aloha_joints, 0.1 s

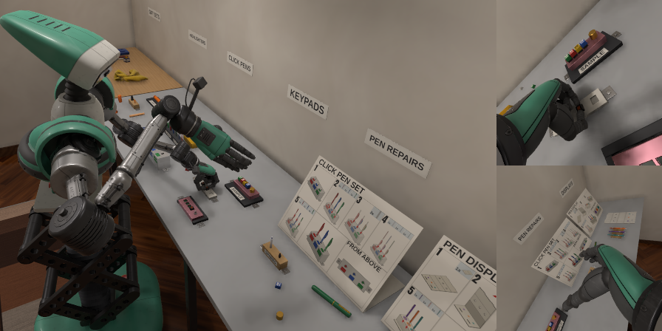R joints 54 88 -13 137 -113 85 -48, 477 -292 408, 66 46 -59, 43 -88 -20, 96, tips 15 -12 123, 21 106 124, 4 106 125, -13 107 122, -28 104 102. L joints 34 25 -56 113 2 -94 69, 464 54 9, -2 1 -100, -97 -23 2, 3, tips 18 -33 106, 18 -59 108, 6 -44 71, -10 -40 63, -21 -40 56. Torso joints 246. Base. Camera 223 -1138 919, 27 79 -54, 95 -29 6
[0.597, 0.435, -0.977, 1.968, 0.037, -1.644, 1.209, 0.03, 0.018, -0.033, 0.106, 0.018, -0.059, 0.108, 0.006, -0.044, 0.071, -0.010, -0.040, 0.063, -0.021, -0.040, 0.056, 0.937, 1.528, -0.225, 2.388, -1.967, 1.486, -0.830, 1.00, 0.015, -0.012, 0.123, 0.021, 0.106, 0.124, 0.004, 0.106, 0.125, -0.013, 0.107, 0.122, -0.028, 0.104, 0.102, 0.246, 0.000, 0.000, 0.000]

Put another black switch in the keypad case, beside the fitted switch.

[0.614, 0.420, -0.977, 2.007, 0.044, -1.704, 1.207, 0.00, 0.018, -0.038, 0.103, 0.019, -0.052, 0.105, 0.006, -0.044, 0.069, -0.010, -0.040, 0.060, -0.021, -0.040, 0.054, 0.937, 1.533, -0.224, 2.388, -1.964, 1.482, -0.829, 1.00, 0.015, -0.012, 0.123, 0.021, 0.106, 0.124, 0.004, 0.106, 0.125, -0.013, 0.107, 0.122, -0.028, 0.104, 0.102, 0.245, 0.000, 0.000, 0.000]
